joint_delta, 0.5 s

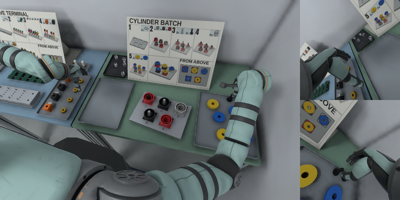R joints 31 41 9 79 61 -89 27, 570 -466 72, 0 0 -100, 99 -11 0, 33, tips 12 16 104, 20 62 105, 5 62 105. L joints 79 66 -81 139 80 -109 145, 403 180 131, 0 -1 -100, -96 -27 0, 76, tips 13 6 104, 17 -83 105, 3 -83 105. Torso joints 282. Base. Camera 74 -296 661, 50 24 -83, 32 -94 -8

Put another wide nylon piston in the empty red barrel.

R488491495485486537475488t500506500i500493500m500494500 L500500500500500500500499t500500500i500500500m500500500 B500500500
